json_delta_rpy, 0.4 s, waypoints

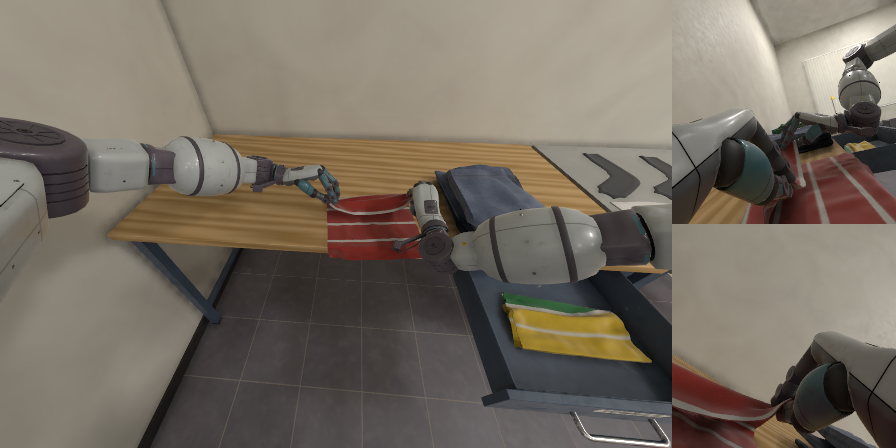R 839 -194 873, 85 0 -53, 53 1 85, 0, tips 18 53 153, 32 63 155, 7 62 153. L 800 70 871, -19 -68 -70, -25 73 -64, 0, tips 18 -52 154, 29 -63 155, 5 -65 156. Base. Head 5 45. Camera 235 7 1330, 70 6 -71, 9 -100 0

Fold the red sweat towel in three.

{"right": {"position": {"x": -0.6, "y": 0.0, "z": -3.0}, "rotation": {"roll": 0.5, "pitch": 0.6, "yaw": 0.0}, "thumb": {"thumb_x": 6.5, "thumb_y": 29.9, "thumb_z": -12.5}, "index": {"index_x": -3.4, "index_y": -21.6, "index_z": -9.6}, "middle": {"middle_x": 0.3, "middle_y": -6.9, "middle_z": -3.5}}, "left": {"position": {"x": -1.3, "y": 0.3, "z": -2.6}, "rotation": {"roll": -0.7, "pitch": 0.0, "yaw": 0.5}, "thumb": {"thumb_x": 6.9, "thumb_y": -32.2, "thumb_z": -13.5}, "index": {"index_x": -0.6, "index_y": 20.5, "index_z": -9.2}, "middle": {"middle_x": 1.5, "middle_y": 11.1, "middle_z": -6.0}}}
